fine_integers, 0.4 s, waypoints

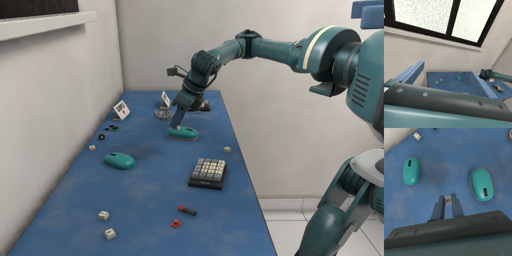R 386 -470 97, 29 -34 -90, -77 -64 -1, 16. L 428 96 431, 62 -78 -7, -78 -62 3, 110. Base. Camera 782 311 444, -46 -80 -38, -86 51 0
38595,-47034,9732,26172,-12253,6130,1631,42766,9623,43138,17540,-8128,16097,11000,0,0,0

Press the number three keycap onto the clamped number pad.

28357,-58243,9708,21751,-17798,4984,1443,42788,9633,43134,17553,-8121,16102,11000,2,1,0
